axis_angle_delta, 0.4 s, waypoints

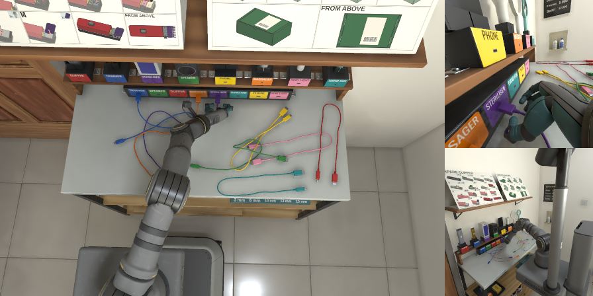R 668 -186 24, 79 0 -61, 0 -100 0, 18, tips 14 18 90, 14 60 91, 5 37 62. Base. Camera 166 -216 1145, 29 1 -96, 3 -100 0

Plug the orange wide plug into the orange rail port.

position: 0.3 0.3 0.0; gripper: 0.9; thumb: 0.0 0.5 0.0; index: 0.0 -0.8 0.0; middle: 0.0 0.0 0.0
base: 0.0 0.0 0.0
